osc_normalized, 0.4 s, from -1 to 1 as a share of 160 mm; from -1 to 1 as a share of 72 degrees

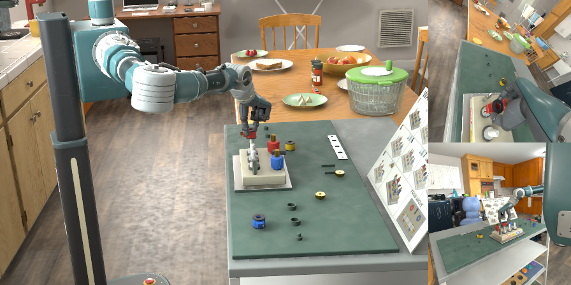R 413 -257 933, -1 5 -100, 82 58 2, 16, tips 16 24 124, 15 65 125, 7 45 63, -10 43 56, -22 42 51. Base. Camera -216 -1800 1548, 29 88 -36, 94 -33 -5

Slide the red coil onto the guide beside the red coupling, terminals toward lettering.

[-0.001, -0.005, -0.102, 0.000, 0.000, 0.000, 0.99, 0.000, 0.000, 0.000, 0.000, 0.000, 0.000, 0.000, 0.000, 0.000, 0.000, 0.000, 0.000, 0.000, 0.000, 0.000, 0.000, 0.000, 0.000]
